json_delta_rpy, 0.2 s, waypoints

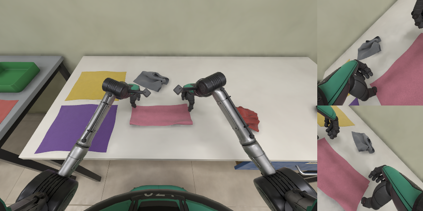R 492 -133 875, -9 -1 -100, 98 19 -9, 60, tips 15 10 124, 21 85 125, 4 84 126, -13 84 122, -27 87 109. L 519 113 853, -1 0 -100, -99 17 1, 32, tips 15 -23 124, 21 -70 125, 4 -70 126, -13 -71 121, -27 -73 109. Base. Head 0 49. Camera 104 0 1359, 61 0 -79, 0 -100 0

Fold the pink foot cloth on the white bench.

{"right": {"position": {"x": 7.6, "y": -1.1, "z": -20.3}, "rotation": {"roll": 0.1, "pitch": 0.0, "yaw": 0.0}, "grip": 0.63, "thumb": {"thumb_x": 0.2, "thumb_y": -0.2, "thumb_z": 0.1}, "index": {"index_x": 0.0, "index_y": 0.1, "index_z": 0.0}, "middle": {"middle_x": 0.0, "middle_y": 0.2, "middle_z": 0.0}, "ring": {"ring_x": -0.1, "ring_y": -0.5, "ring_z": -0.1}, "little": {"little_x": -0.6, "little_y": -0.9, "little_z": 0.3}}, "left": {"position": {"x": -0.9, "y": -0.9, "z": 0.0}, "thumb": {"thumb_x": 0.1, "thumb_y": 0.3, "thumb_z": 0.2}, "middle": {"middle_x": 0.1, "middle_y": -0.9, "middle_z": -0.6}, "ring": {"ring_x": -0.1, "ring_y": -0.2, "ring_z": 0.0}}, "base": {"forward": 0.0, "left": 0.4, "turn_left": 0.0}}
